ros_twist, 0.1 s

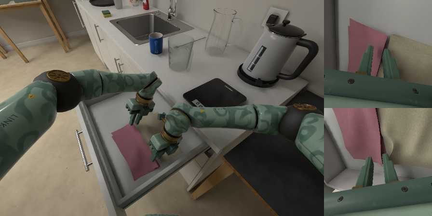R 353 23 809, -24 38 -89, 50 -74 -45, 19. L 512 127 811, -26 39 -88, 49 -74 -47, 20. Base. Head 0 50. Camera 157 0 1334, 64 0 -77, 0 -100 0

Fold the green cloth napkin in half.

right_twist: {linear: {x: 0.024, y: -0.032, z: 0.136}, angular: {x: -0.27, y: -0.15, z: 0.01}}
right_gripper: {position: 0.019}
left_twist: {linear: {x: 0.022, y: -0.037, z: 0.135}, angular: {x: -0.27, y: -0.19, z: 0.00}}
left_gripper: {position: 0.020}
cmd_vel: {linear: {x: 0.000, y: 0.000}, angular: {z: 0.00}}
head: {pan: 0.00, tilt: 0.00}
